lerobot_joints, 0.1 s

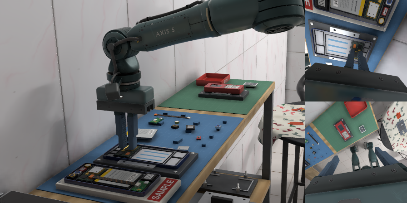R joints 125 7 -95 78 -56 97 -109, 416 30 282, 0 0 -100, 0 -100 0, 110. L joints -29 102 10 73 106 -75 -88, 377 628 38, 0 1 -100, 96 29 0, 12. Torso joints 353. Camera -260 1240 382, 65 -71 -28, -75 -66 -4
{"right_j1.pos": 124.9, "right_j2.pos": 6.8, "right_j3.pos": -94.8, "right_j4.pos": 77.6, "right_j5.pos": -56.0, "right_j6.pos": 96.9, "right_j7.pos": -108.5, "right_grip.pos": 100, "left_j1.pos": -28.8, "left_j2.pos": 102.5, "left_j3.pos": 9.7, "left_j4.pos": 73.1, "left_j5.pos": 105.9, "left_j6.pos": -74.8, "left_j7.pos": -87.7, "left_grip.pos": 11, "t1.pos": 353.4}

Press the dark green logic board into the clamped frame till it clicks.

{"right_j1.pos": 124.9, "right_j2.pos": 6.8, "right_j3.pos": -94.8, "right_j4.pos": 77.6, "right_j5.pos": -56.0, "right_j6.pos": 96.9, "right_j7.pos": -108.5, "right_grip.pos": 100, "left_j1.pos": -29.0, "left_j2.pos": 102.5, "left_j3.pos": 9.7, "left_j4.pos": 73.0, "left_j5.pos": 105.9, "left_j6.pos": -74.8, "left_j7.pos": -87.8, "left_grip.pos": 11, "t1.pos": 353.4}
